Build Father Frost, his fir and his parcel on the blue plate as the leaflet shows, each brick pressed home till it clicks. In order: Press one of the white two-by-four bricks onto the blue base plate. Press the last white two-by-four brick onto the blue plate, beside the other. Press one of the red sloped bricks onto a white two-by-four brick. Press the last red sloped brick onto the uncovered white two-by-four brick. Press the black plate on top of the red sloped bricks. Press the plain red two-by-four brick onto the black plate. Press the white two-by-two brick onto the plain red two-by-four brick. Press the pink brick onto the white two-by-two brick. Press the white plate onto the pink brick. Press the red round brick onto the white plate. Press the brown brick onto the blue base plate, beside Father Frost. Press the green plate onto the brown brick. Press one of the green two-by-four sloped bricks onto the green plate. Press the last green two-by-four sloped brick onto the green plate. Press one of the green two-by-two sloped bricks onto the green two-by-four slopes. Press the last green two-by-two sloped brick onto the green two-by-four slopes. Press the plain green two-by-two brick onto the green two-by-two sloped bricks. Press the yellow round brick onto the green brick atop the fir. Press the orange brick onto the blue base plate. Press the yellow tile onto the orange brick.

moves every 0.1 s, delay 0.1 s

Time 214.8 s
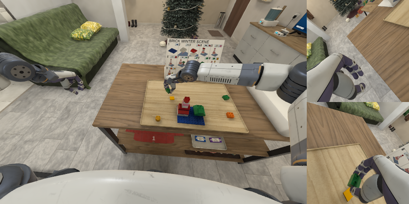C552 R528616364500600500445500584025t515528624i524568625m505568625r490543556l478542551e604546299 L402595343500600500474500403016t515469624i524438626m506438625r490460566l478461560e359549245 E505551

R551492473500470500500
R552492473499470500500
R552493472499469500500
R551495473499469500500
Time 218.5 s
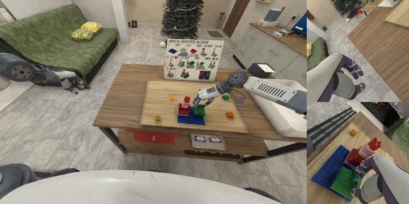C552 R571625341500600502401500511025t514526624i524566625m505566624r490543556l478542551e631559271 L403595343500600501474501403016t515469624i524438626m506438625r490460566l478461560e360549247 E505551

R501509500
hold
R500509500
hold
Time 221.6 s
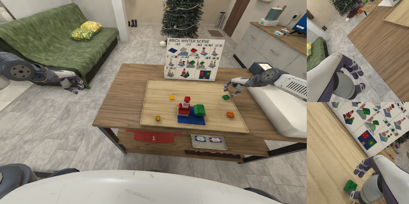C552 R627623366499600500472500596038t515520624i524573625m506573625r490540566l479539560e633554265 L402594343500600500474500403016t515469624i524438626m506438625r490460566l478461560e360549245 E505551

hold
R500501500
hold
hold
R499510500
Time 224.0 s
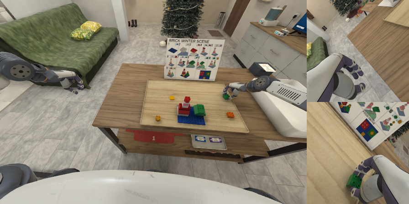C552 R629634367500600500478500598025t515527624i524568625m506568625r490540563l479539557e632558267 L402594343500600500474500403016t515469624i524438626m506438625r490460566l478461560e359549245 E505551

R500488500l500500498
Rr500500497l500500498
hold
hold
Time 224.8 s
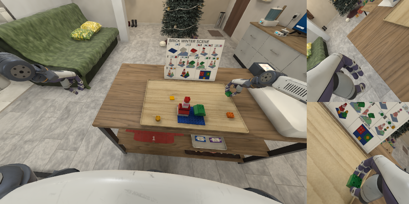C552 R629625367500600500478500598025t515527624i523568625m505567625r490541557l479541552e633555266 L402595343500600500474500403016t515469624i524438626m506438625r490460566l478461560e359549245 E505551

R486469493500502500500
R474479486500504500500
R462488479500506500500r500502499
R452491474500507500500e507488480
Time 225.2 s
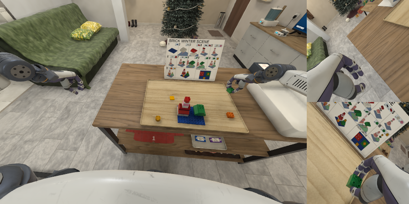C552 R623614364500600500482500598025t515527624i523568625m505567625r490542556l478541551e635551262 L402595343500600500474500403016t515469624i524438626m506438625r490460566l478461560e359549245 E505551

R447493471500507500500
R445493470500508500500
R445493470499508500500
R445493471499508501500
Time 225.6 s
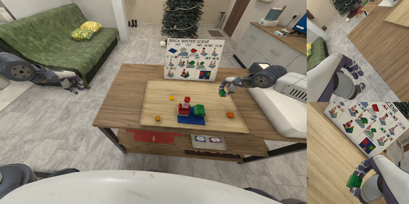C552 R603612353501600500491500600025t515527624i523568625m505567625r490543556l478541551e637547255 L402595343500600500474500403016t515469624i524438626m506438625r490460566l478461560e360549246 E505551

R446493471499508501500
R447496472500508501500e496494510
R450502473500508500500e495496515
R456509477500507500500e493500520
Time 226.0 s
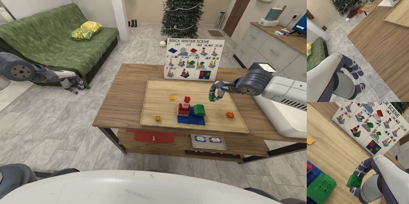C552 R585609343500600500501500600025t515527624i523568625m505567625r490543556l478541551e637546255 L402595343500600500474500403016t515469624i524438626m506438625r490460566l478461560e359549246 E505551

R467515483e494502518
R480515489499503501500e494504514
R491511494t503539481e497503507
hold
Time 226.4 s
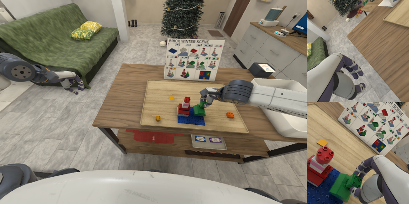C552 R571614336500600500508500600025t515527624i523568625m505567625r490543556l478541551e635547262 L402595343500600500474500403016t515469624i524438626m506438625r490460566l478461560e360548245 E505551

hold
hold
hold
R498505499500502500500
R497509498500503500500
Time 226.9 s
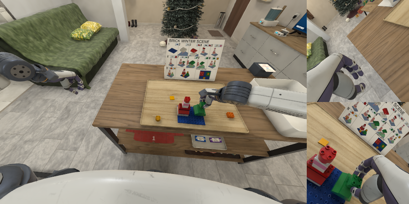C552 R571615336500600500508500600025t514528624i523568625m505568625r490543556l478541551e634547262 L402595343500600500474500403016t515469624i524438626m506438625r490460566l478461560e359549246 E505551

R498508499
R503504502
R504503503
R503503503
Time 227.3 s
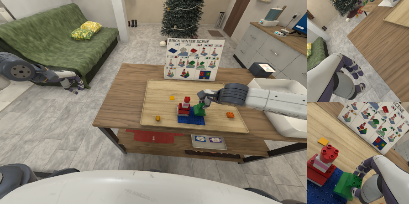C552 R570617336500600500511500599025t513527624i523567625m505567625r490543556l478541551e634548264 L402595343500600500474500403016t515469624i524438626m506438625r490460566l478461560e360549246 E505551

R499502501
R497501499
R498501497
R500501496500500500500t505539482i498479492
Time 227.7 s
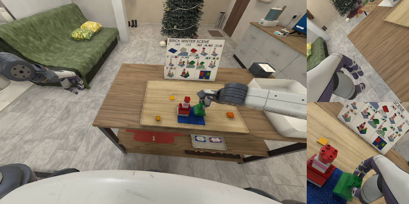C552 R570617336500600500511500599025t513527624i523567625m505567625r490543556l478541551e634548264 L402595343500600500474500403016t515469624i524438626m506438625r490460566l478461560e359549246 E505551

R502501499
R503502503
R502502503
R500504501
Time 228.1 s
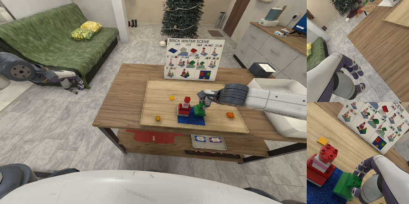C552 R571617336500600500511500599025t514527624i524567625m505567625r490543556l478541551e634548264 L402595343500600500474500403016t515469624i524438626m506438625r490460566l478461560e360549246 E505551

R500509500
R500515500
R500519500
R500521499t506541481i497481493
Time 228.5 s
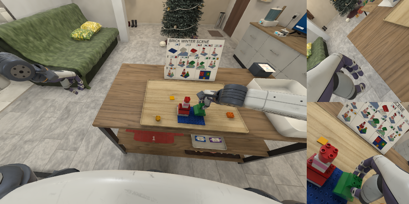C552 R570618336500600501511499599025t513526624i524566624m505567624r490543556l478541551e634549264 L402595343500600500474500403016t515469624i524438626m506438625r490460566l478461560e360549246 E505551

R500522499
R501520499
R501515499
R501511499i498482494m501483494
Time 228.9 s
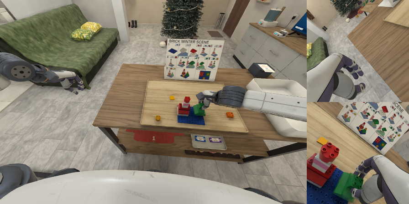C552 R571619337500600502511498599025t513526624i523565624m505566623r490543556l478541551e634550265 L403595343500600501474501403016t515469624i524438626m506438625r490460566l478461560e360549247 E505551

R501510499
hold
hold
R500506499t505533488i499486496m499487495e500497501 L507502501t500506500i500494500m500494500
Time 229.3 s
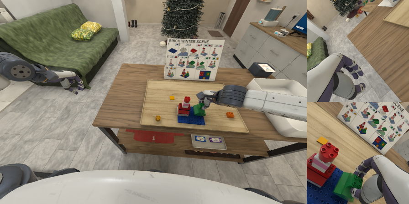C552 R571618337500600501511499599025t513526624i523565624m506566623r490543556l478541551e634550265 L402595343500600500474500403016t515469624i524438626m506438625r490460566l478461560e360549246 E505551

R500501499t501512498i500495499m500495499 L516505500t500511500i500489500m500489500
R500501500t500499500i500501500m500501500 L531509497500499500500
R500501499t500497500i499503500m500503500 L543513493499498500500
Rt500496499i499505500m500505500 L553515490500497500500
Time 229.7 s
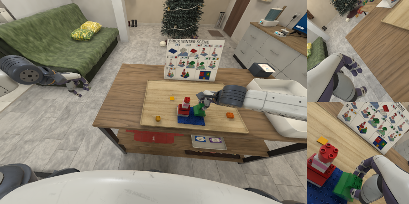C552 R570619336500600500511500599028t513523624i523567624m506567624r490543556l478541551e634549264 L410597342500600500475500403036t515478624i524428626m506428625r490460566l478461560e360550247 E505551

R500499499t501494500i500507501m500506501r500498504l500500503 L557516490500497500500
R500493500t501497500i501507500m500506501r500499503l500499503 L559516491500497500500
R500484501i501502500m500502501r500498507l501498506 L559517491
R500469501r500499504l500499504 L559517490500498500500
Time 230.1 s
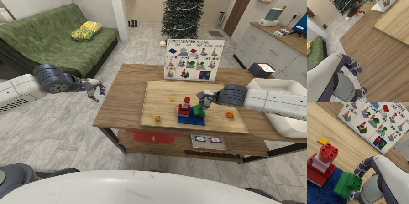C552 R570617336500600500511500599041t514519624i523575625m506574624r490542559l478541554e634549264 L431603338500600500479500402038t515480624i524427626m506427625r490460566l478461560e361556258 E505551

R500456500t501501501i500498501r500500504l500500503 L559517490500497500500
R502451499r500500502l500500502 L559516490500497500500
R506457498r500500502e503485488 L558516490500497500500e536533553
R518471496500498500500e507493477 L559517490500498500500e542531552
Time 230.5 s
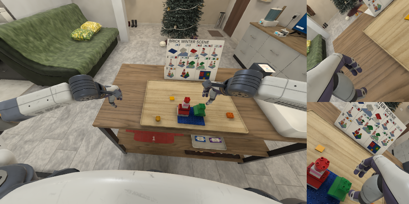C552 R571604336500600500511500599039t515520625i524573625m506574625r490541563l478540557e635545261 L451609335500600500482500402038t515480624i524427626m506427625r490460566l478461560e370569277 E505551

R532484492500496500500r500499502l501500501e512503464 L559516490500497500500
R547495488500494500500e516513449 L560516490
R557499485500493500500 L560516490500497500500
R561501484500493500500l500499501 L559517490
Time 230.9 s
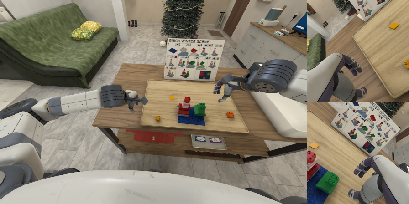C552 R584595332500600500505500600038t515520625i524573626m506574625r490540566l479540559e639544249 L477615331500600500485500401038t515480624i524427626m506427625r490460566l478461560e388580296 E505551

R560500484500493500500 L558517490500497501500
R558500484500493500500 L556518490e561520523
R553501485500494500500 L550517492500498500500e554516516
R542500489500495500500 L538516494e539511509
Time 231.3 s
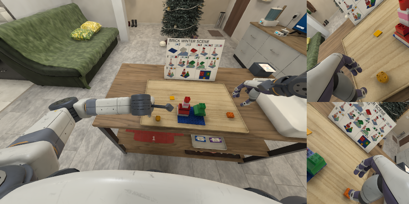C552 R606595326499600500496500600038t515520625i524573626m506574625r490540566l479539560e641551228 L498622327499600500489500401038t515480624i524427626m506427625r490460566l478461560e412590308 E505551

R528500492500496499500 L524514496500499500500
R514499497 L511509498
R505500499 L504504499
hold
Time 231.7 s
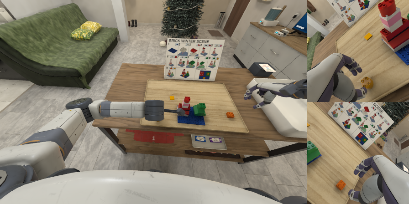C552 R617595323500600500492500600038t515520625i524573626m506574625r490540566l479539560e641554220 L507626325499600500490500400038t515480624i524427626m506427625r490460566l478461560e423594310 E505551

hold
L499510500
L499520500500499500500
L498525500
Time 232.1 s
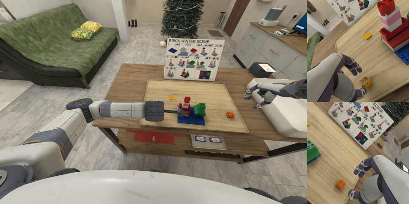C552 R617595323500600500492500600038t515520625i524573626m506574625r490540566l479539560e641554220 L507627325500600500490500401038t515480624i524427626m506427625r490460566l478461560e423594310 E505551

L499520500
L500512500
L500505500
hold
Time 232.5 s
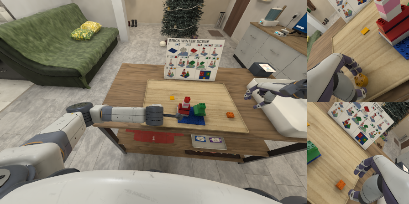C552 R617595323500600500492500600038t515520625i524573626m506574625r490540566l479539560e641554220 L507635325500600500491500400038t515480624i524427626m506427625r490460566l478461560e422598308 E505551

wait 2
L500501500t500495500i500506500m500505500
L500502500
Lt500495500i500506499m500505500
Lt500496500i500507499m500505500
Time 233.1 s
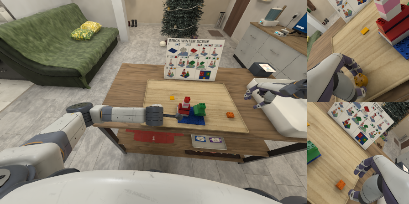C552 R617595323500600500492500600038t515520625i524573626m506574625r490540566l479539560e641554220 L507635325500600500491500400033t515477624i524430626m506429625r490460566l478461560e422598307 E505551

Lt500501500i500501500m500505500
Lt500499500m500501500
Lt501492498i499503499m500502499r500500499l500500499
L500500500t501485497i499506498m500504498r500500497l501500497
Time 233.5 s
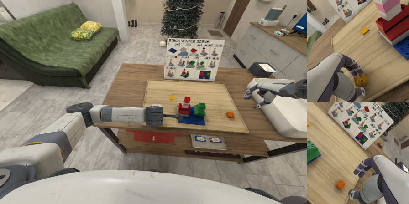C552 R617595323500600500492500600038t515520625i524573626m506574625r490540566l479539560e641554220 L507636325500600500491500400028t515476624i524433626m506434626r490460566l478461560e422598307 E505551

L500496500t501487497
L500492500i499507498m500506498r500500497l501499497
L501484500r500500497l501499497
L501480500r500500497
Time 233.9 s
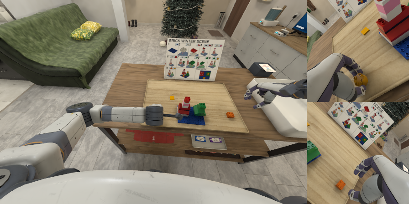C552 R617595323500600500492500600038t515520625i524573626m506574625r490540566l479539560e641554220 L507634325499600500491500400025t515474624i524433625m506434625r490460563l479461557e422598308 E505551

L500483500r500500497l500500498
Lr500500497l500500498
hold
Lr500499498l500499498
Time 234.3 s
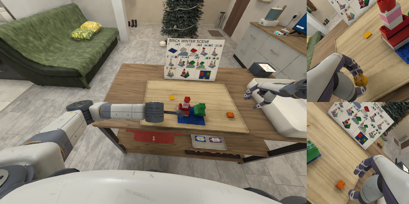C552 R617595323500600500492500600038t515520625i524573626m506574625r490540566l479539560e641554220 L507629325500600500491500400025t515474624i524433625m506434625r490460560l479460554e423596309 E505551

hold
L500497500e499496502
L500492500r499499499l500499499e500494504
L500481501e501490507
L501469501
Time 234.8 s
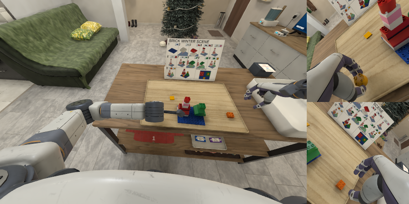C552 R617595323500600500492500600038t515520625i524573626m506574625r490540566l479539560e641554220 L507628325500600500491500400025t515474624i524433625m506434625r490459557l479459552e423595310 E505551

L501459500r500499499e507478514
L501456499e505465519
L500460500e503459519
L500469500e500460516
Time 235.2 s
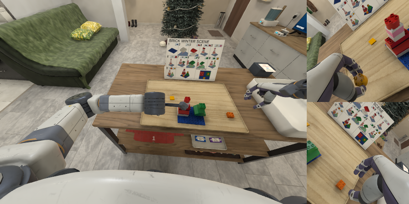C552 R617595323500600500492500600038t515520625i524573626m506574625r490540566l479539560e641554220 L507614325500600500491500400025t515474624i524433625m506434625r490458556l478458551e425587315 E505551

L500481500e499472510
hold
hold
R500500500
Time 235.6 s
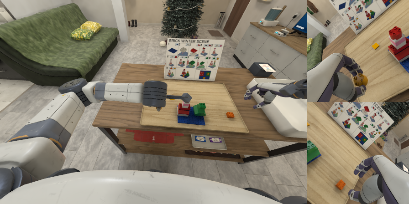C552 R617595323500600500492500600038t515520625i524573626m506574625r490540566l479539560e641554220 L507605325500600500491500400025t515474624i524433625m506434625r490458556l478458551e426575319 E505551

hold
B500500499
B500500493
B500500483
B500500470
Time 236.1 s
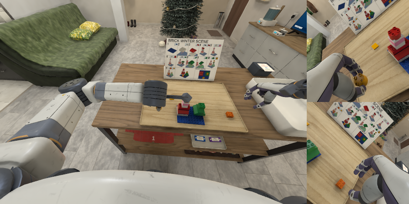C552 R617595323500600500492500600038t515520625i524573626m506574625r490540566l479539560e641554221 L507605325500600500491500400025t515474624i524433625m506434625r490458556l478458551e425575318 E505551

B500500457
B500499445
B500499436
B500499429
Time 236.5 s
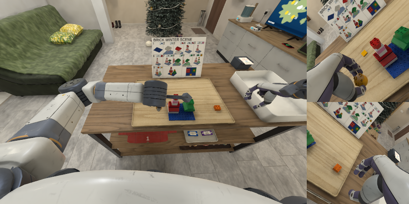C552 R617595323500600500492500600038t515520625i524573626m506574625r490540566l479539560e641554223 L507605325500600500491500400025t515474624i524433625m506434625r490458556l478458551e423575317 E505551

B500500425
B500500421
B500499421
B501499421
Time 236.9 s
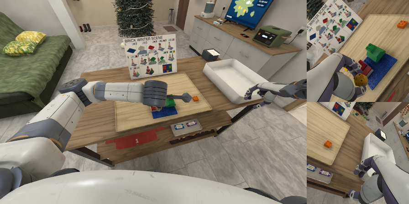C552 R617595323500600500492500600038t515520625i524573626m506574625r490540566l479539560e641554224 L507605325499600500491500400025t515474624i524433625m506434625r490458556l478458551e423575317 E505551

B501500425
B500500432
B499500439
B500500448
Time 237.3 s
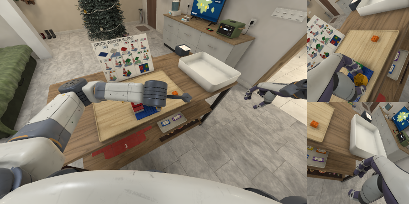C552 R617595323500600500492500600038t515520625i524573626m506574625r490540566l479539560e641554223 L507605325499600500491500400025t515474624i524433625m506434625r490458556l478458551e423575317 E505551

B500500460
L499500501500500499500 B500500472
B500500484
hold
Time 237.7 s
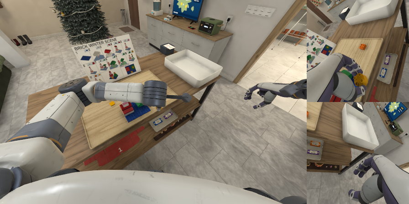C552 R617595323500600500492500600038t515520625i524573626m506574625r490540566l479539560e641554221 L507605325500600500491500400025t515474624i524433625m506434625r490458556l478458551e425575319 E505551

hold
hold
hold
hold
